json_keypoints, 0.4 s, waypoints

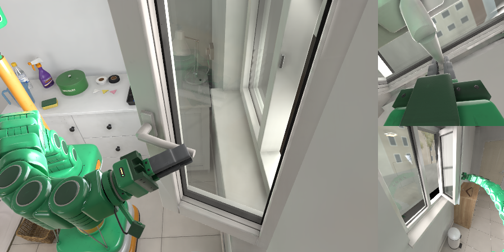R 678 -453 1512, 93 31 21, -11 -31 94, 17. Camera 707 -768 1906, -3 71 -71, 100 -2 -6
{"arm": {"points": [567.0, -489.6, 1485.9, 680.5, -447.2, 1494.2, 676.3, -458.7, 1528.9]}}

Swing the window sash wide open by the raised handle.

{"arm": {"points": [568.1, -542.9, 1482.6, 674.7, -487.5, 1497.7, 671.9, -499.8, 1527.8]}}
